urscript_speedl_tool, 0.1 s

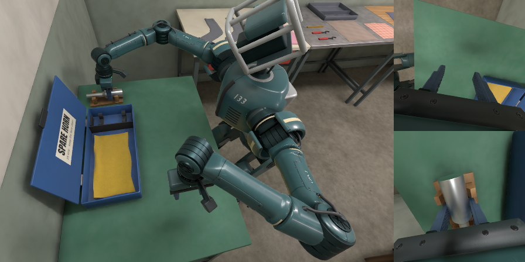R -362 741 753, -6 100 -2, 26 0 -96, 39. L 29 572 211, 1 100 -1, -97 1 -24, 60. Base. Camera 1573, 7 80 60, 100 -9 0

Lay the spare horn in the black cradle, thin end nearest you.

speedl(in_tool([0.000, 0.000, 0.000, 0.00, 0.03, 0.00]), a=5) # right
rq_move(186) # right
speedl(in_tool([0.000, 0.000, 0.000, 0.00, 0.00, 0.00]), a=5) # left
rq_move(116) # left
set_base([0.000, 0.000, 0.00])
